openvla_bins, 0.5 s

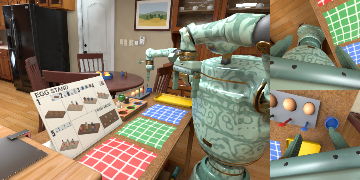R 112 -102 1541, -8 96 25, 8 -25 97, 68. L 195 1 709, -4 96 28, -37 -27 89, 110. Base. Camera 1252, 4 -96 -28

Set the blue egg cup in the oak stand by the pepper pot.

143 159 169 128 143 123 166 128 128 128 128 128 128 255 128 128 128
